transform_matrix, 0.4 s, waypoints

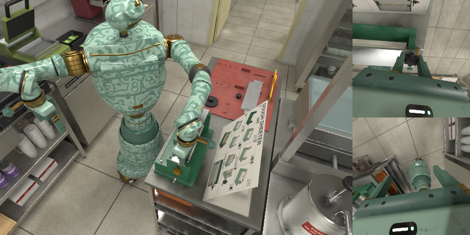R 359 -358 1140, 0 0 -100, -77 -64 0, 110. L 625 95 1063, 0 0 -100, 63 -78 0, 32. Base. Camera 1008 -86 1780, -62 23 -75, 33 94 1
right matrix: 0.643 -0.766 0.001 0.359 -0.766 -0.643 -0.002 -0.358 0.002 0.000 -1.000 1.140; gripper: 0.110
left matrix: 0.776 0.631 -0.001 0.625 0.631 -0.776 -0.004 0.095 -0.004 0.003 -1.000 1.063; gripper: 0.032
base: 0.000 0.000 0.000

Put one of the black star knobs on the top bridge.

right matrix: 0.643 -0.766 0.001 0.359 -0.766 -0.643 -0.002 -0.358 0.003 0.000 -1.000 1.140
left matrix: 0.776 0.631 -0.003 0.625 0.631 -0.776 -0.003 0.096 -0.004 0.001 -1.000 1.057; gripper: 0.022
